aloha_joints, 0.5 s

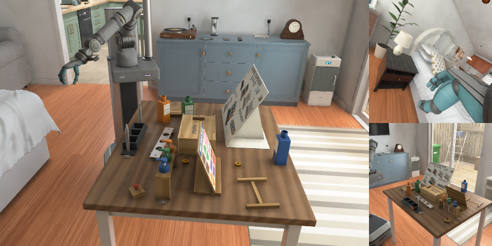R joints -20 40 -59 106 49 4 5, 517 -308 221, 29 -18 -94, 37 -88 29, 34, tips 13 16 104, 17 62 106, 3 62 105. Torso joints 577. Base. Camera 1983 -137 692, -86 23 -44, 26 97 1
[-0.341, 0.706, -1.030, 1.842, 0.847, 0.065, 0.093, 0.42, 0.013, 0.016, 0.104, 0.017, 0.062, 0.106, 0.003, 0.062, 0.105, 0.577, 0.000, 0.000, 0.000]

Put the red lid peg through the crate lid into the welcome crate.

[-0.340, 0.705, -1.029, 1.841, 0.847, 0.065, 0.093, 0.42, 0.013, 0.016, 0.104, 0.017, 0.062, 0.105, 0.003, 0.063, 0.105, 0.577, 0.041, -0.108, 0.300]
